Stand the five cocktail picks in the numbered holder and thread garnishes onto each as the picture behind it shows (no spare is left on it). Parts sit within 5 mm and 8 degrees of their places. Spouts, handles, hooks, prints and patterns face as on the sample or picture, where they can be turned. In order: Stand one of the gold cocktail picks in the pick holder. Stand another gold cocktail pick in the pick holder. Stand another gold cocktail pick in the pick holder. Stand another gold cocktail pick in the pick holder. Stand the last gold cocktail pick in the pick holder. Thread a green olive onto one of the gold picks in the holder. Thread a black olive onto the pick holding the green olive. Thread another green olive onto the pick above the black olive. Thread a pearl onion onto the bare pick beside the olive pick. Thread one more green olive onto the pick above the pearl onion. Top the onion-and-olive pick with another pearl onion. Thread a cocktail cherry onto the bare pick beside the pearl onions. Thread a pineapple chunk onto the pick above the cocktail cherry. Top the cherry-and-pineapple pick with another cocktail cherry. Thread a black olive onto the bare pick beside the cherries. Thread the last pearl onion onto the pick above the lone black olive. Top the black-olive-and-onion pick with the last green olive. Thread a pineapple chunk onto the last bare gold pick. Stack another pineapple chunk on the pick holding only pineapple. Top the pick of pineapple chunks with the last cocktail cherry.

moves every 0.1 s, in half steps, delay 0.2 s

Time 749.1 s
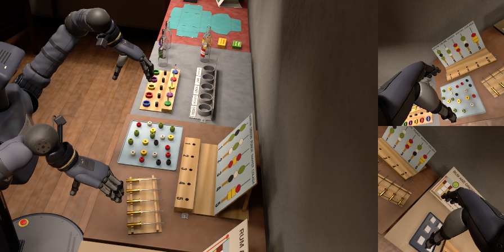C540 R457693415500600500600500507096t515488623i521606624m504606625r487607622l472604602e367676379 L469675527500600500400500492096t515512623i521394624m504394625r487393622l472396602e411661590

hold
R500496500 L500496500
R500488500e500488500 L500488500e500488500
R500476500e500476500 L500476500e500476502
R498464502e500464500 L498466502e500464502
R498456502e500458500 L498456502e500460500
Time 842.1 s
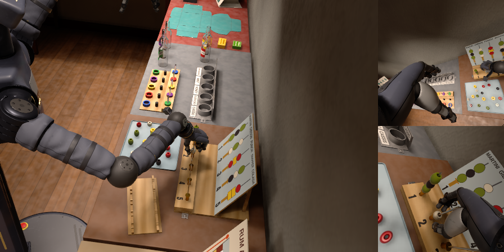C540 R530758529500600500585500553032t515523624i524570625m506570625r490541561l479539556e470706446 L471628559500600500406500467096t515512623i521394624m504394625r487393622l472396602e399614606

R498412501t500501500i500499500m500501500r500499503l500500502
R489406509m500500501r500500502
R476416518r500500502
R452456536m500499500r500500501
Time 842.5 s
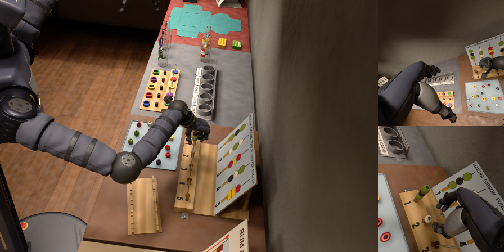C540 R530745530500600500585500552032t515523624i524570625m506570625r490541564l478539559e472700445 L471628559500600500406500467096t515512623i521394624m504394625r487393622l472396602e399614606

R433502551e502504521
R425536557e499518531
R427546556e496526534
R427552556e493532538
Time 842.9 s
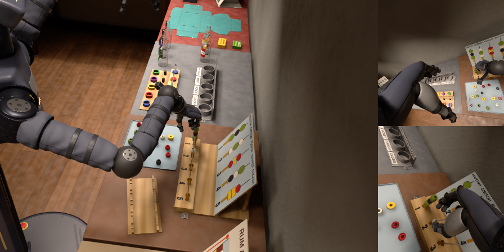C540 R520735536500600500585500553031t515524624i524570625m506570625r490540566l478539559e473697447 L471628559500600500406500467096t515512623i521394624m504394625r487393622l472396602e399614606

R430554554
R430556552
R430556552
R433554551
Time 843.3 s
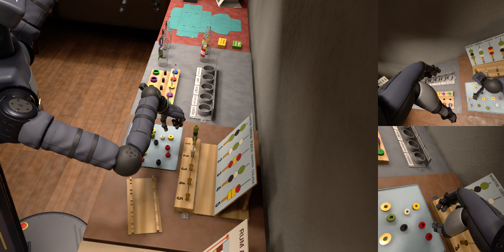C540 R505745548500600500585500552031t515524624i524570625m506570625r490540566l478539559e472703455 L471628559500600500406500467096t515512623i521394624m504394625r487393622l472396602e399614606

R438552548
R451542538
R463530527
R481514515e495504515
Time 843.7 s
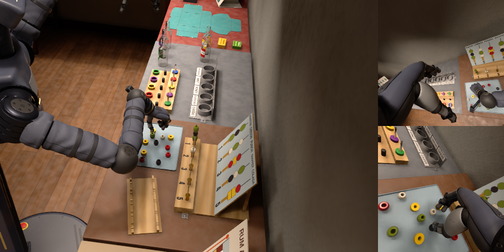C540 R490758560500600500585500552031t515524624i524570625m506570625r490540566l478539559e468712464 L471628559500600500406500467096t515512623i521394624m504394625r487393622l472396602e399614606

hold
R501500498
hold
hold
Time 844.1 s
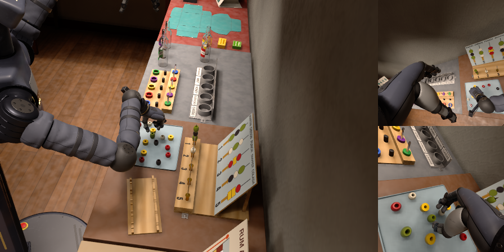C540 R486761563500600500585500552031t515524624i524570625m506570625r490540566l478539559e466713468 L471628559500600500406500467096t515512623i521394624m504394625r487393622l472396602e399614606

R500512500
R500526500t500503500i500496500m500497500
R498534499t500504500i500495500m500496500
R500532500t500504500i500495500m500496500
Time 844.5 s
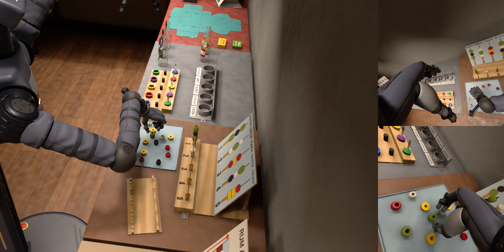C540 R486763563500600500585500553030t515524624i524569625m506570625r490540566l478539559e466714468 L471628559500600500406500467096t515512623i521394624m504394625r487393622l472396602e399614606

R500526500t500504500i500494500m500495500
R501518498t500504500i500495500m500495500
R500508500t500504500i500494500m500495500
Rt500499500i500499500m500495500
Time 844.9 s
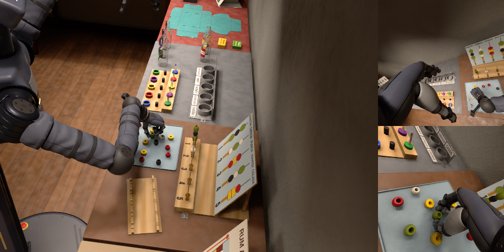C540 R486769563500600500585500553021t515528624i524564626m506565625r490540566l478539559e464717468 L471628559500600500406500467096t515512623i521394624m504394625r487393622l472396602e399614606

Rm500495500
Rm500495500
Rt500503499i499497499m500499499
Rt501511497i499494498m500498498r500500498l501500499
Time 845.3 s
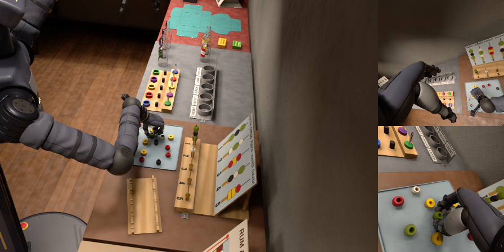C540 R486770563500600500585500553017t515528624i524561626m506558625r490540566l478539559e464717468 L471628559500600500406500467096t515512623i521394624m504394625r487393622l472396602e399614606

Rt501513497i499494498r500500497l501500497
R500482500m500497498
R501458498t501513497i499493498m500495498r500500497l501500497
R511434493t502514496i498492497m499494497r500500497l501500497e521466492
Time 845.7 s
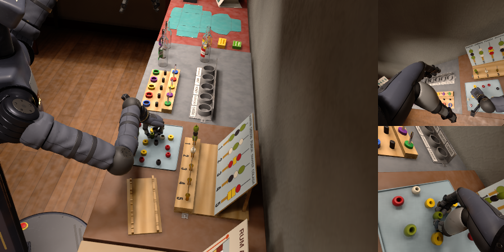C540 R486770563500600500585500553014t515530624i524560625m506558625r490540564l479539558e464717468 L471628559500600500406500467096t515512623i521394624m504394625r487393622l472396602e399614606

R522420483
R540422470i498491497r500500497l500500498
R554432458m500494498l500500498
R565440450r500501497
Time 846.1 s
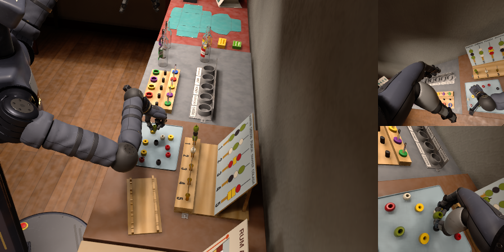C540 R489755560500600500585499553012t515531624i523560625m506558624r490540561l479539555e468712466 L471628559500600500406500467096t515512623i521394624m504394625r487393622l472396602e399614606

R567444451
R569446450m500495498r499501498l500501499
R569446450e513460462
R572452448
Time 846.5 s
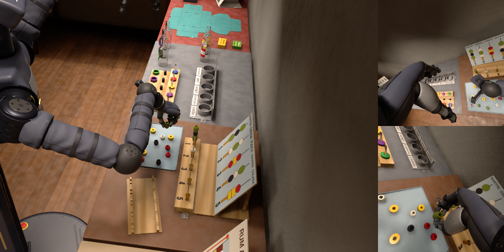C540 R503743550500600500585500553012t515531624i523560625m506557625r491541558l479539553e471704458 L471628559500600500406500467096t515512623i521394624m504394625r487393622l472396602e399614606

R574460447t501514496r500501499l500501499
R575476445
R572488446
R559500457t502515496m500494498r500501499l500501499
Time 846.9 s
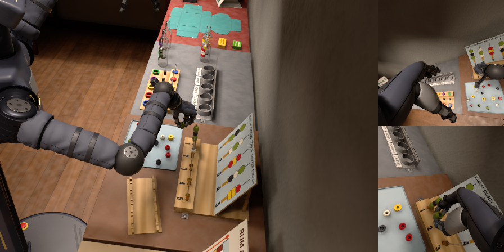C540 R518733539500600500585500553012t515531624i523560625m506557625r490542557l478541552e473697450 L471628559500600500406500467096t515512623i521394624m504394625r487393622l472396602e399614606

R540504470t502517495i499490497m500493497
R522502483t502519494i498489497m500492497
Rt502513496i499491497m500494497
hold
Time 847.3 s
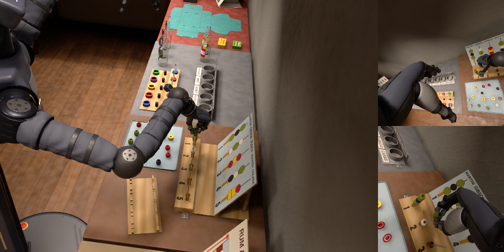C540 R529733531500600500585500553012t514531624i524559625m506558625r490543556l478542551e473696446 L471628559500600500406500467096t515512623i521394624m504394625r487393622l472396602e399614606

hold
Rt502514496i498492497m499495498
hold
hold
